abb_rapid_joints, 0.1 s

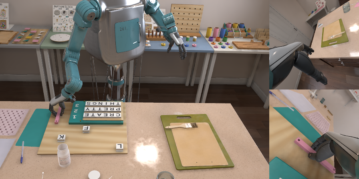R joints -19 12 29 100 -16 -96 102, 139 -539 26, 0 0 -100, -63 -78 0, 13, tips 15 32 124, 21 60 126, 4 61 125. L joints 24 31 -31 141 20 -111 46, 368 180 290, 0 0 -100, -100 0 0, 96, tips 15 12 123, 21 -106 124, 4 -106 125. Torso joints 552. Base. Camera 1261 -1027 960, -60 59 -54, 67 74 5
T_ROB_R: MoveAbsJ [-19.4,12.3,29.3,99.8,-16.0,-95.7,102.1], vmax, fine, tool0;
T_ROB_R: g_MoveTo 13.3;
T_ROB_R: Set_thumb [15.1,32.2,124.2];
T_ROB_R: Set_index [21.0,60.0,125.6];
T_ROB_R: Set_middle [4.1,61.1,124.9];
T_ROB_L: MoveAbsJ [24.3,30.9,-30.5,140.6,19.5,-111.0,46.2], vmax, fine, tool0;
T_ROB_L: g_MoveTo 96.0;
T_ROB_L: Set_thumb [15.2,12.0,123.1];
T_ROB_L: Set_index [21.2,-105.7,124.2];
T_ROB_L: Set_middle [4.1,-106.2,125.3];
Set_torso [551.8];
Set_base [0.0,0.0,0.0];

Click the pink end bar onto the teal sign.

T_ROB_R: MoveAbsJ [-19.9,12.5,30.0,103.0,-15.6,-98.3,100.9], vmax, fine, tool0;
T_ROB_R: g_MoveTo 0.0;
T_ROB_R: Set_thumb [17.2,51.4,117.4];
T_ROB_R: Set_index [20.0,45.0,120.6];
T_ROB_R: Set_middle [4.1,54.1,122.9];
Set_base [-0.1,-0.1,0.0];
